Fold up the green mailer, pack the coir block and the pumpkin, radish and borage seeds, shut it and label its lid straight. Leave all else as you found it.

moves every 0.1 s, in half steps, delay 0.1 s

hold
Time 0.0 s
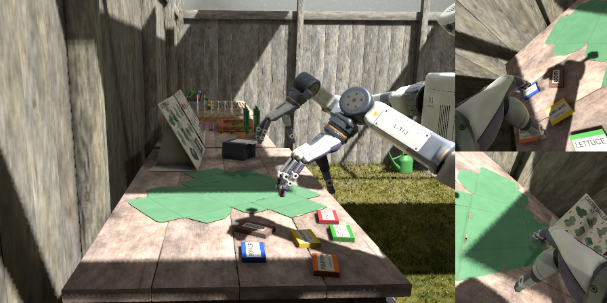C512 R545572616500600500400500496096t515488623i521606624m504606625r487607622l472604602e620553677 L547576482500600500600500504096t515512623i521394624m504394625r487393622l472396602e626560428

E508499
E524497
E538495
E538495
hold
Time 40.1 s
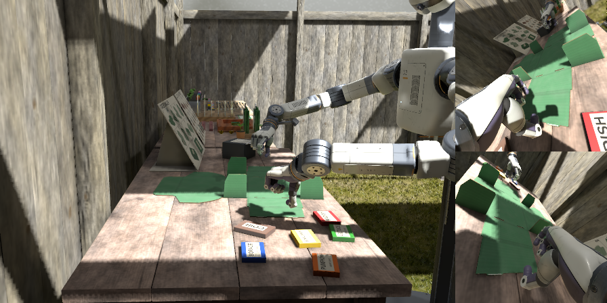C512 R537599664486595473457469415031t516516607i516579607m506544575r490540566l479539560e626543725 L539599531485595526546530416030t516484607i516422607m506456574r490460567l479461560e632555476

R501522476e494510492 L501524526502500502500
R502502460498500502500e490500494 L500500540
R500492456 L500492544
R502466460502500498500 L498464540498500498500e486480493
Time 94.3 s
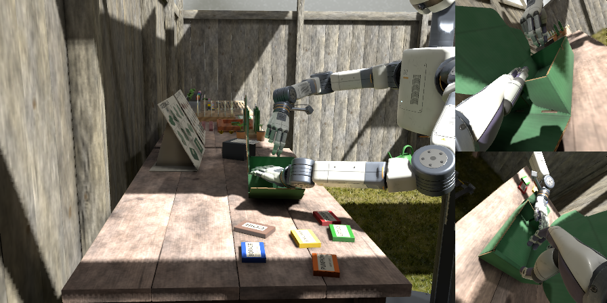C512 R545583620478597496494495400047t515516625i524578625m506578625r490541569l479539559e604527713 L539608571488587548542548423027t548394574i527357597m504346602r483355597l461377584e624568493

R488568443505500470500r500500498 L508464494498502496500t507503501l497504504
R493588472503500474500 L504422492500504498500t505502501
R498592496503500482500r500499498 L499398476498510502500t499499500l501499500e487450467
R500574502 L498404450494518504500t499498499l502497498
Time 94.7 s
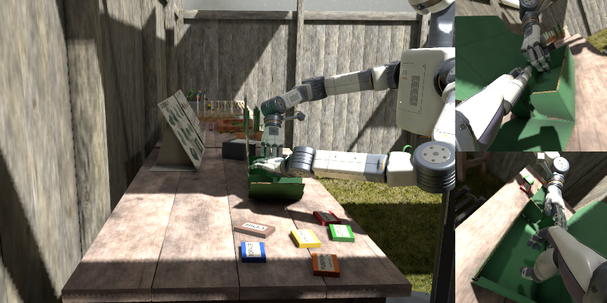C512 R544597610498600500494500400047t515516625i524578625m506578625r490541567l479539559e593532698 L540597569490588547541547422031t557398575i527357597m504346602r483355597l458381588e624564489

R500554502 L499420424492524504500l502497497
R500536500500500500500 L498434406492528504500
R500526500 L498444400492528504500
R500524500 L496446398492528504500t501501500
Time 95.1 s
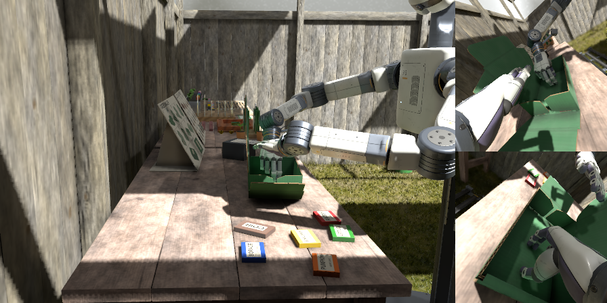C512 R544606610500600500494500400048t515515625i524578625m506578625r490540566l479539559e593539695 L540582554495590543525543413029t555396574i527357597m504346602r483355597l460378585e621555483

R500528502 L496450406490528504500e478454493
L494454410490528504500t500501500e474452497
Rt499503499i499501500 L493466426490526504500t500499500
L492476444492526504500
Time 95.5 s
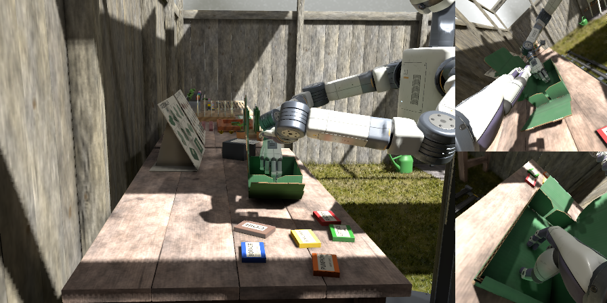C512 R544606610500600500494500400049t516514625i524577625m506578625r490540566l479539559e593539694 L540572536499592539509539408030t556397574i527357597m504346602r483355597l460377585e618546482

Rt499504500 L493484466492522502500
Rt499503501 L495494486
Rt500507500i499498500m500498500r500500499l500500499 L494502496498504500500
Rt500510499i500496500m500496499r500500497l500500497
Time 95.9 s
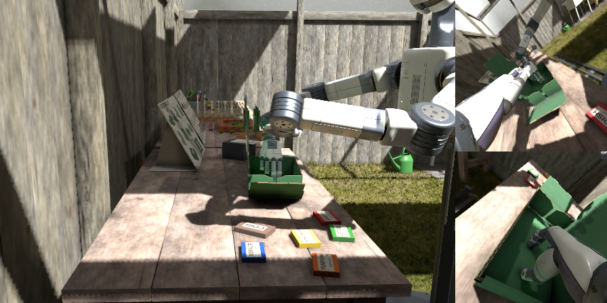C512 R544606610500600500494500400049t515514624i524577625m506578625r490540566l479539559e593539694 L540568528502594535495535406029t556396574i527357597m504346602r483355597l460377585e613541484

L494504500
Rm500497500r500500497l501500497
Ri499497500r500500497l501501498
Rt500505500i499498500m500501501l500501498 L494504500
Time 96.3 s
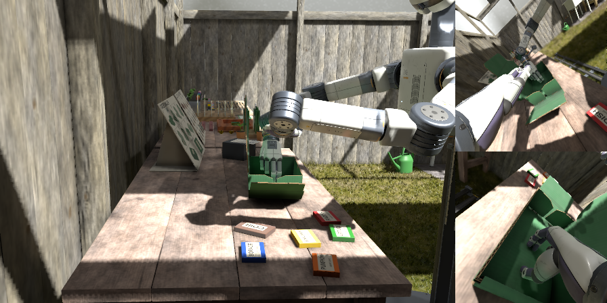C512 R544606610500600500494500400043t515517624i524576625m506574624r490540563l479540556e593539694 L540568528502594535494535406029t556396574i527357597m504346602r483355597l460377585e613541484

Rt500502500i499499500m500502500r500501497l500501498 L492506500
Rt500501501i500500501r500501499l500500499
Rt500500501m500502501r500501500l500500501
Rm500502501r500501502l500499502
Rt500499500i500501500r500500502l500499503
